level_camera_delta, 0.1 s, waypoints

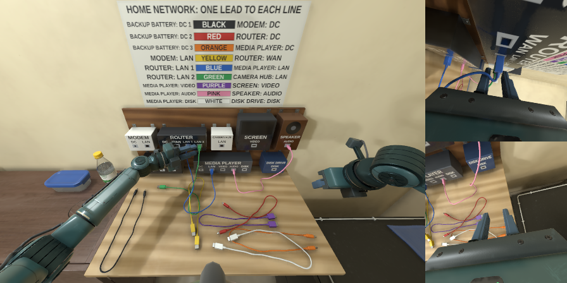R 343 373 306, 0 87 50, 100 0 0, 30. L -83 390 506, 84 6 54, 7 -100 0, 24. Base. Head 0 34. Camera 589, 0 56 83, 100 0 0

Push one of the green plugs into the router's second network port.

R500499500 L490496471499498518499 B500500500 E500498
